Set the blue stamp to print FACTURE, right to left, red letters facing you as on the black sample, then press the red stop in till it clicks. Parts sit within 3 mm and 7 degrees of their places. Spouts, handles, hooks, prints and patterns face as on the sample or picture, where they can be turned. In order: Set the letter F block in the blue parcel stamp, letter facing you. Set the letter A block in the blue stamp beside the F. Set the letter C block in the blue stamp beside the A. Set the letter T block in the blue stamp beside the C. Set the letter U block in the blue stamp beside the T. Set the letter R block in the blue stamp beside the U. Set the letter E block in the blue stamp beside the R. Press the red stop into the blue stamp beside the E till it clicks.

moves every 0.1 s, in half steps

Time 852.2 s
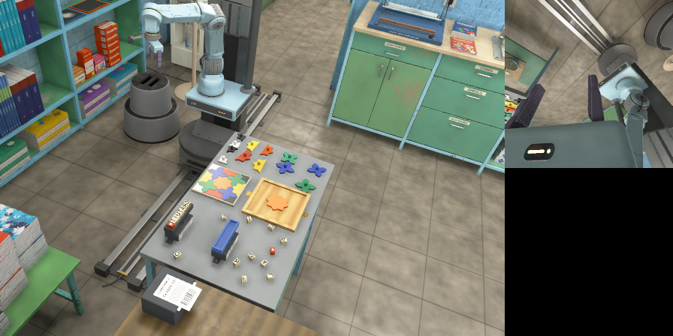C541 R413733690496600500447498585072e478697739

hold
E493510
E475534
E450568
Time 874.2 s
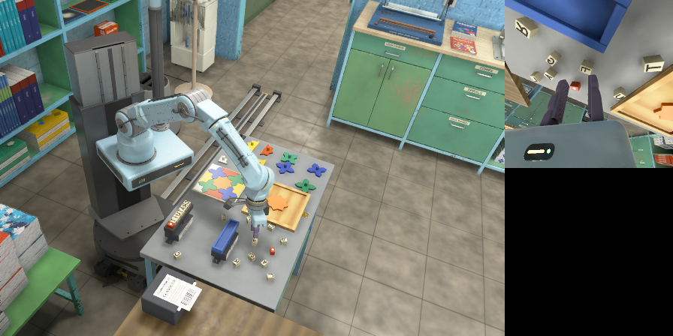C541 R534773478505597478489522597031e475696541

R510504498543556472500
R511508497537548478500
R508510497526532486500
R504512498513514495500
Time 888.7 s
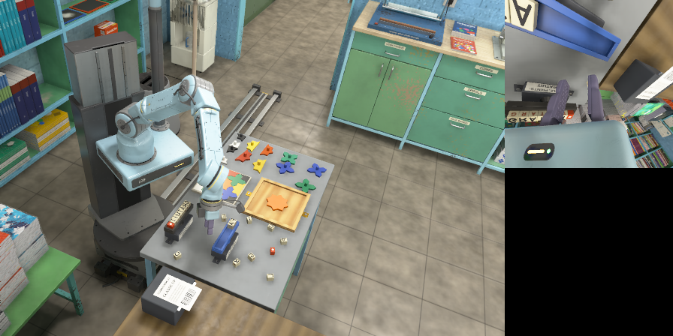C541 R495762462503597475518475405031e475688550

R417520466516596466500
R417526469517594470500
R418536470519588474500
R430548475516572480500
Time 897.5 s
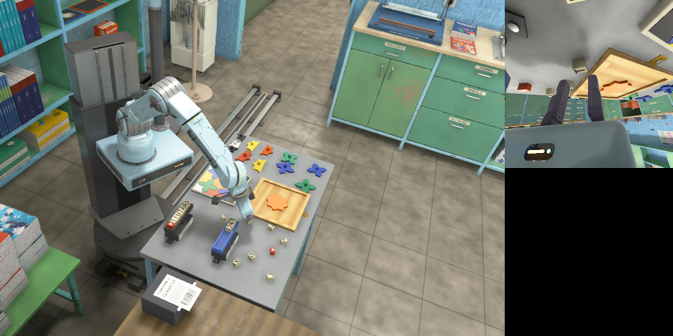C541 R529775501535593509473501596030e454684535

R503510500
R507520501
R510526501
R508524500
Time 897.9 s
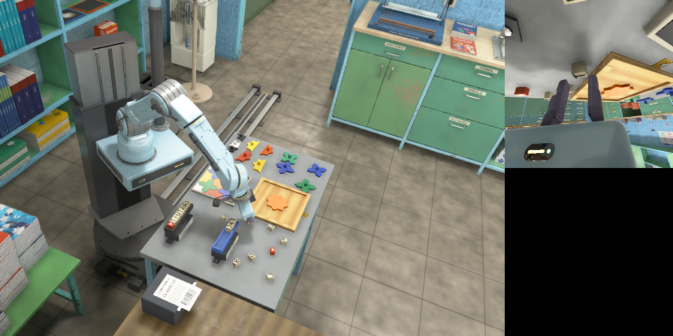C541 R530779501535593509473500596030e456686534

R507520501
R506514503
R503508500
hold
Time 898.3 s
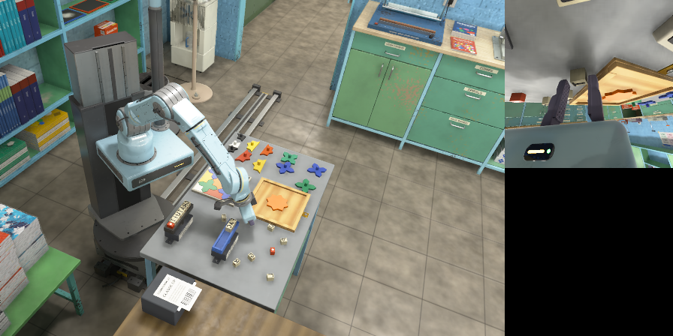C541 R531782501535593509473500596030e458688533

hold
hold
R500500500500500500485
hold
hold
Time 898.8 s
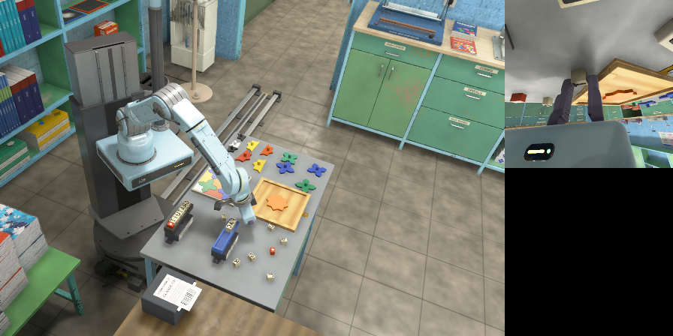C541 R531782501535593509473500596020e458688533

hold
hold
R500500500500500500492
R500498500
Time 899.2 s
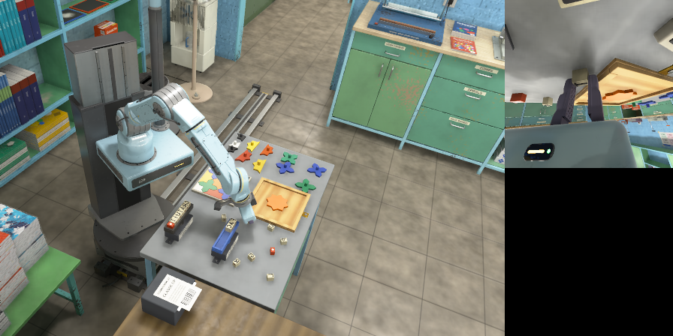C541 R531782501535593509473500596020e458688533

R500492500
R501480499500502500500
R497450489500516500500
R489422476500534503500
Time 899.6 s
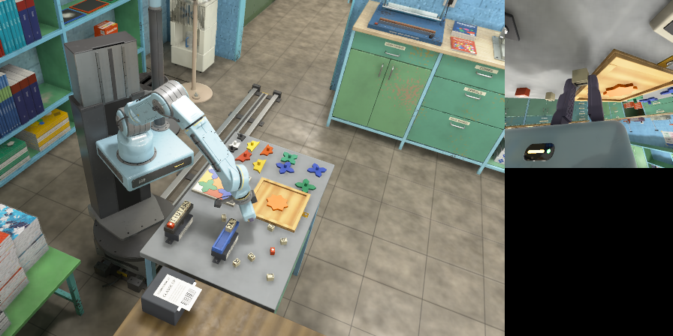C541 R531777500535593508478500598019e457685535

R482414461499560504500
R480424448500582506500
R480436443502596504500
R478448441503600500500
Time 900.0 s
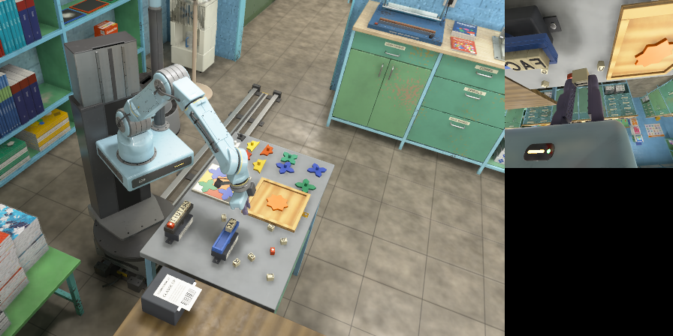C541 R527760490531594489535500594019e458677547

R475458439504604498500
R472466436503604497500
R474476437501604499500
R471484437500606497500
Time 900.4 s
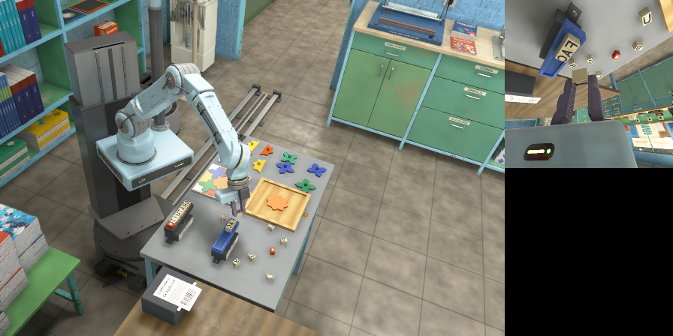C541 R521751476517594471591496541019e466679553

R467502442497604497500
R464518447496600499500
R471546467496578499500e557556498
R478568488497550500500
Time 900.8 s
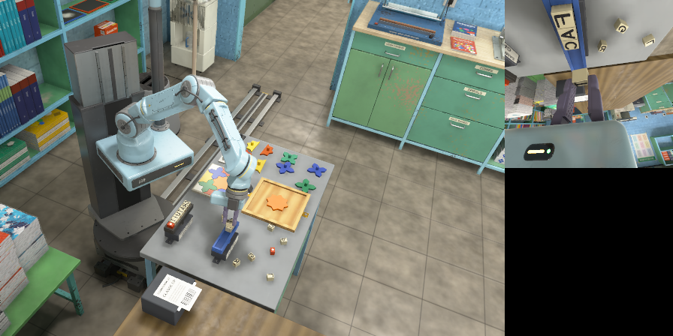C541 R514756466495594465596494472019e479690554

R487552499497524500500
R496526502
hold
hold
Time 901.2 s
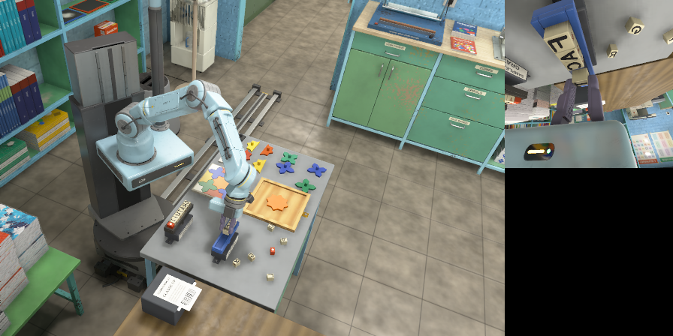C541 R512763466492593465592494461019e482693554

R499500501
hold
hold
R502506504
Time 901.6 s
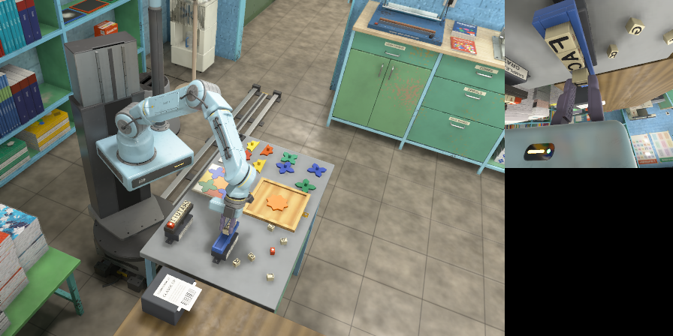C541 R512763466492593465592494462019e482693554

R502510507
R503510506
hold
R500504503
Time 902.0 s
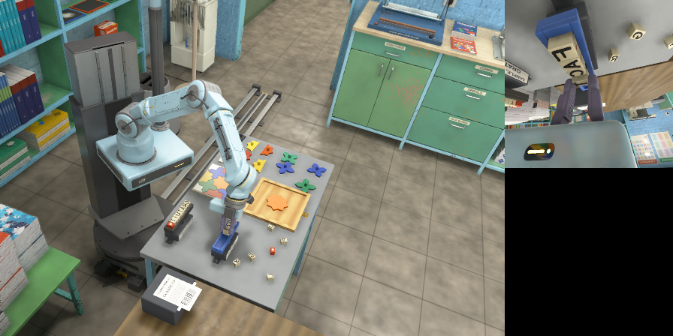C541 R512765467492593465592494462019e482693555

R497504503
R500506503
R500508503
R500508503
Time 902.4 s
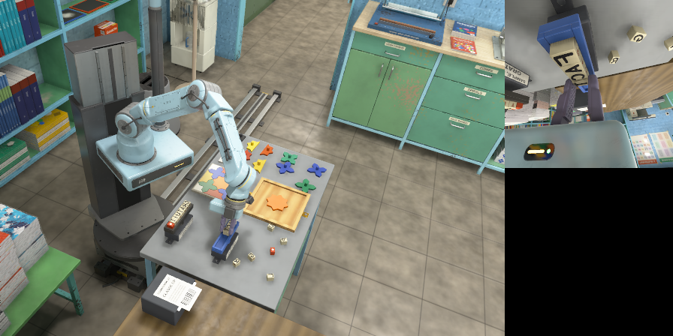C541 R512766467492593465592493462019e483693555

hold
hold
R500500500
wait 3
R500500500500500500511
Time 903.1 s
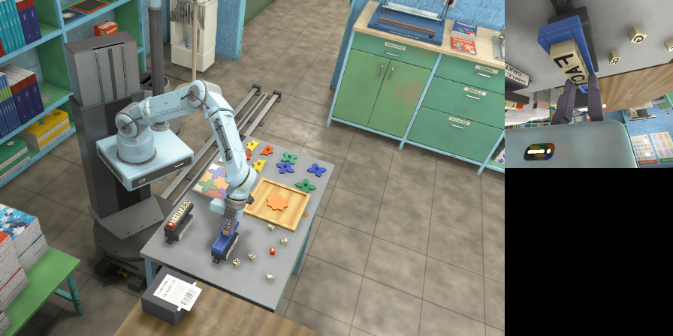C541 R513766468492593465592494462019e483693555

hold
hold
hold
R499498501
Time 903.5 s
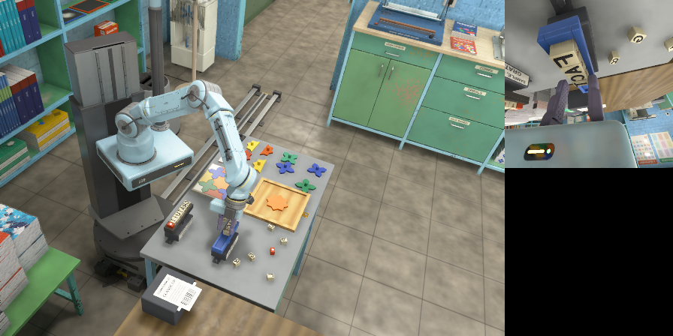C541 R513766468492593465592494462031e483693555

R500494500
R507484504
R526466513501504501500
R548462528501508501500
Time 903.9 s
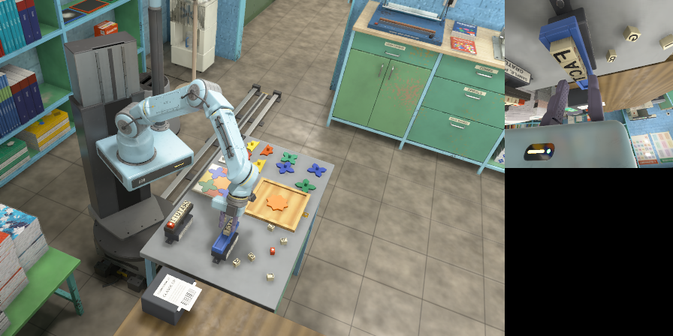C541 R515762469491593465592494461031e483693556

R572480543501512501500
R591502552503514503500
R598516556502516504500
R597526555502516504500
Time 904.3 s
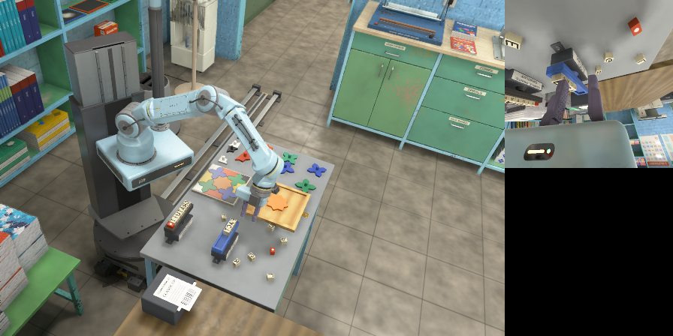C541 R534761480486594468587497451031e492702560

R592536554500514503500
R584546545501514501500
R563556532501512501500
R540556516
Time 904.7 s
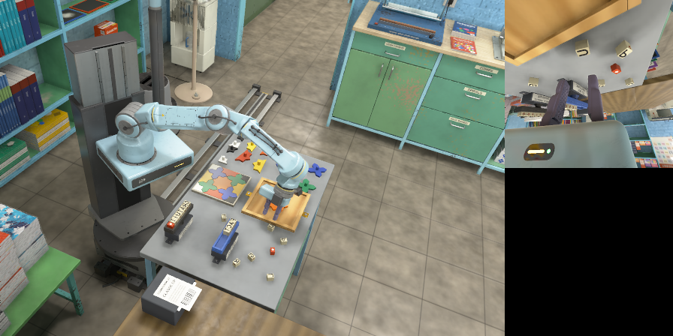C541 R552770490480594471582499442031e500721558

R516534504500502500500
R504514498
R500504497
hold
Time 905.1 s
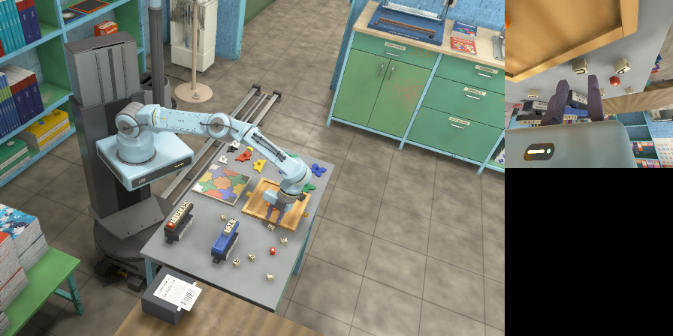C541 R554775490480593471581499441031e501726556

hold
hold
R497510497500494500500
R494520495500490500500
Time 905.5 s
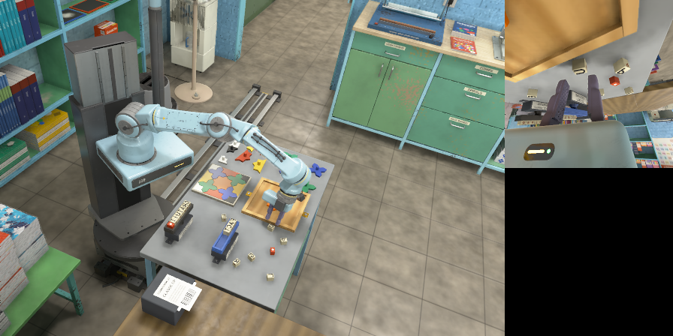C541 R553776490480594470582499443031e501725557

R493524493500492500500
R494522492500496500500
R496520493
R496514496
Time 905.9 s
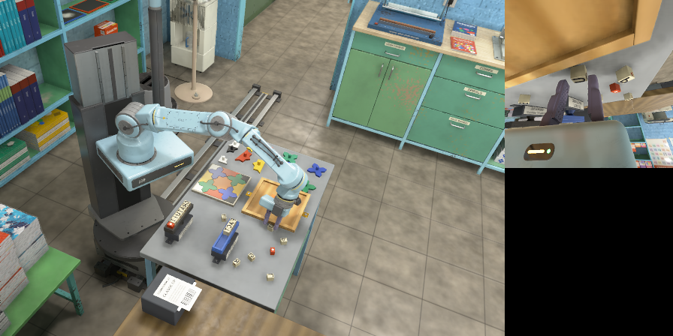C541 R552781488482594470584499446031e501725558

R497508497
hold
hold
hold
R500500500500500500484
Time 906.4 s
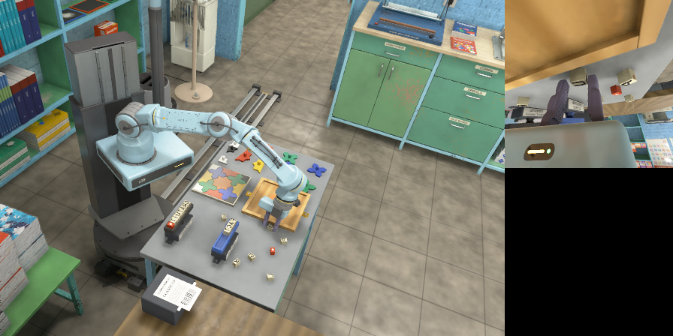C541 R552782488482593470584499446031e501725558

hold
hold
hold
hold
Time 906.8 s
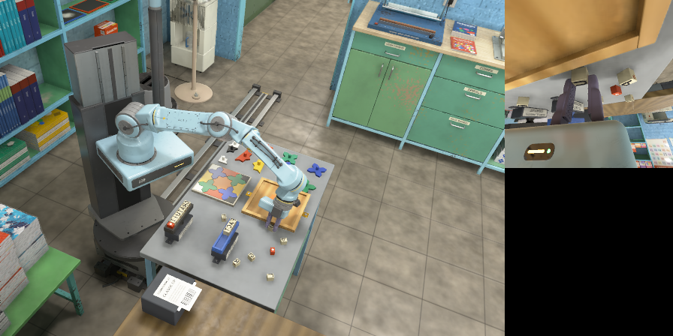C541 R552782488482593470584499446020e501725558

R500500500500500500492
R500498500
R500492500
R499482499
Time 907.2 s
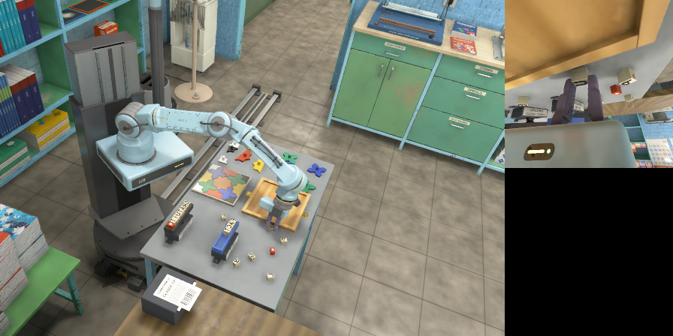C541 R552781488482594470584499446019e501725558

R490452490500498500500
R478420479
R459402465499496499500
R445406451500492497500
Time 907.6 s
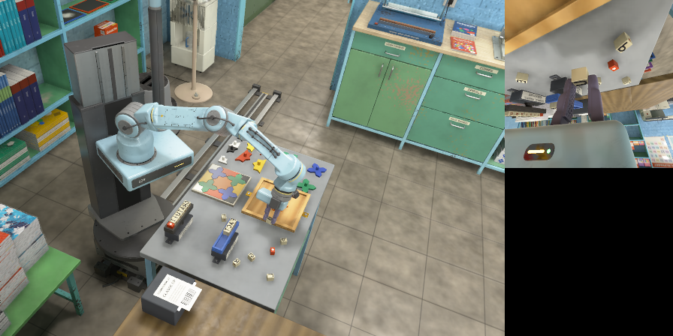C541 R547766484483593469585498448019e497716556

R430414440500492497500
R421422435499490499500
R414438433499488499500
R407456432497488497500
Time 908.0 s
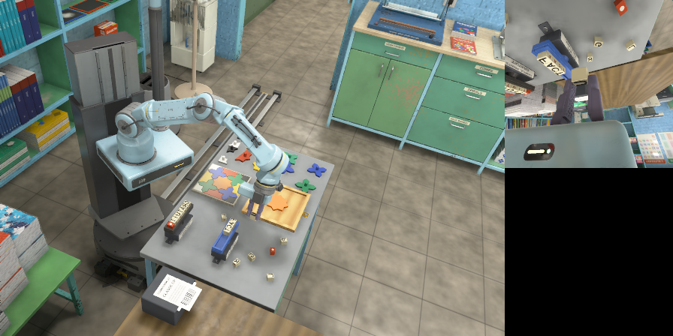C541 R530749470487594467589497455019e487702551

R406496442498490496500
R411536458499490499500e469462498
R440568485499494499500e490482507
R472578507499498499500
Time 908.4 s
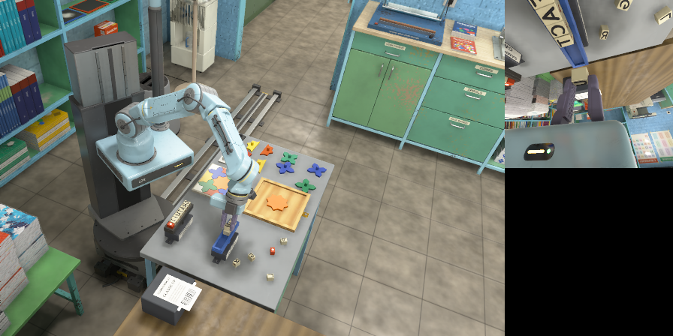C541 R512755461491593465592494461019e480694550

R489556512
R497526509
hold
R501502501
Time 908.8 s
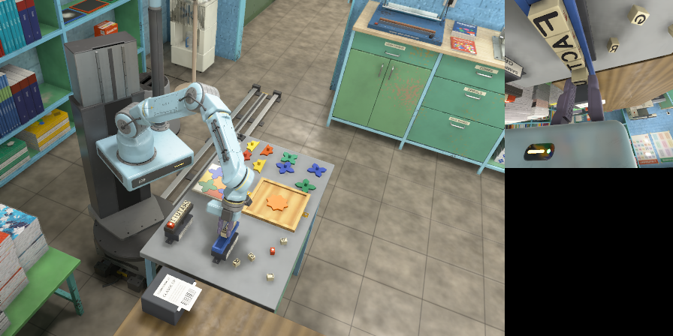C541 R510763462492593465592494461019e481694551

hold
hold
R501504501
R502508504
R502508504
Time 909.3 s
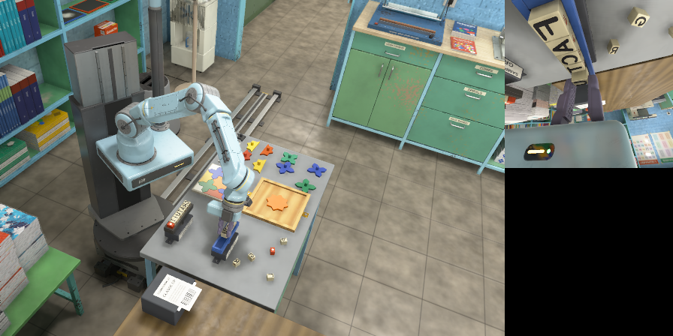C541 R511764463492593465592494461019e481694552

R500506503
R499504501
R497504503
R500506503
